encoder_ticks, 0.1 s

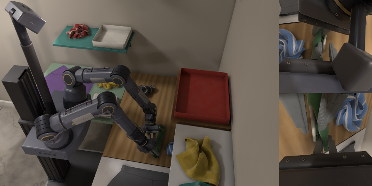R joints -25 77 -17 87 -127 20 56, 611 -50 772, 61 -4 -79, 79 -4 62, 13. L joints -17 77 -29 78 -96 -47 20, 580 6 791, 18 -66 -73, -96 5 -28, 19. Torso joints 567. Base. Camera 681 -927 2154, -13 70 -70, 99 16 -2
1761,2930,1852,3036,606,2280,2690,13,1854,2925,1715,2932,953,1516,2279,19,567,0,0,2048

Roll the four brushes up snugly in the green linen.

1761,2929,1853,3037,604,2280,2690,6,1861,2907,1738,2976,1006,1549,2180,16,567,0,0,2048
